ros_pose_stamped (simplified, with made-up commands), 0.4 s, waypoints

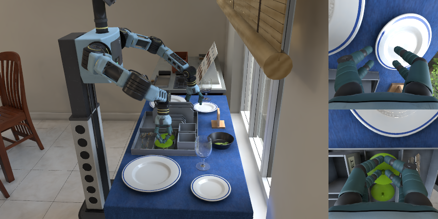R 360 -184 829, -1 -24 -97, -100 0 1, 0, tips 19 -5 131, 19 8 131, -19 11 131, -19 -11 131. L 522 316 812, 17 5 -98, 95 25 18, 45, tips 19 30 131, 19 -31 131, -19 -30 131, -19 30 131. Base. Camera 523 -1453 1591, -11 90 -42, 99 10 -4
right_pose: {position: {x: 0.3601, y: -0.1845, z: 0.8286}, orientation: {x: 0.702, y: -0.702, z: 0.081, w: 0.091}}
right_gripper: {position: 0.0000}
right_thumb: {thumb_x: 0.0186, thumb_y: -0.0046, thumb_z: 0.1307}
right_index: {index_x: 0.0186, index_y: 0.0085, index_z: 0.1307}
right_middle: {middle_x: -0.0186, middle_y: 0.0111, middle_z: 0.1314}
right_ring: {ring_x: -0.0186, ring_y: -0.0111, ring_z: 0.1314}
left_pose: {position: {x: 0.5216, y: 0.3165, z: 0.8117}, orientation: {x: 0.607, y: 0.790, z: 0.071, w: 0.052}}
left_gripper: {position: 0.0447}
left_thumb: {thumb_x: 0.0186, thumb_y: 0.0303, thumb_z: 0.1309}
left_index: {index_x: 0.0186, index_y: -0.0306, index_z: 0.1309}
left_middle: {middle_x: -0.0186, middle_y: -0.0302, middle_z: 0.1309}
left_ring: {ring_x: -0.0186, ring_y: 0.0302, ring_z: 0.1310}
base: {forward: 0.0000, left: 0.0000, turn_left: 0.000}

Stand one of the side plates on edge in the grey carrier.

right_pose: {position: {x: 0.3609, y: -0.1840, z: 0.8110}, orientation: {x: 0.702, y: -0.702, z: 0.081, w: 0.090}}
right_thumb: {thumb_x: 0.0186, thumb_y: -0.0018, thumb_z: 0.1297}
right_index: {index_x: 0.0186, index_y: 0.0049, index_z: 0.1294}
right_middle: {middle_x: -0.0186, middle_y: 0.0040, middle_z: 0.1288}
right_ring: {ring_x: -0.0186, ring_y: -0.0040, ring_z: 0.1288}
left_pose: {position: {x: 0.5216, y: 0.3165, z: 0.7814}, orientation: {x: 0.607, y: 0.790, z: 0.071, w: 0.052}}
left_thumb: {thumb_x: 0.0186, thumb_y: 0.0299, thumb_z: 0.1315}
left_index: {index_x: 0.0186, index_y: -0.0307, index_z: 0.1308}
left_middle: {middle_x: -0.0186, middle_y: -0.0302, middle_z: 0.1306}
left_ring: {ring_x: -0.0186, ring_y: 0.0305, ring_z: 0.1304}
